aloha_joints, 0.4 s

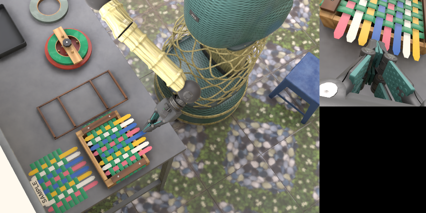R joints 108 -4 73 107 59 90 119, 648 275 55, 74 -7 -67, -9 -100 1, 0. Torso joints 486. Base. Camera 1064 710 1684, -29 -27 -92, -79 61 7
[1.877, -0.068, 1.280, 1.865, 1.023, 1.573, 2.083, 0.00, 0.486, 0.000, 0.000, 0.000]

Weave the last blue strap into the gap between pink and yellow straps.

[1.872, -0.054, 1.269, 1.827, 1.013, 1.539, 2.043, 0.00, 0.486, 0.000, 0.000, 0.000]
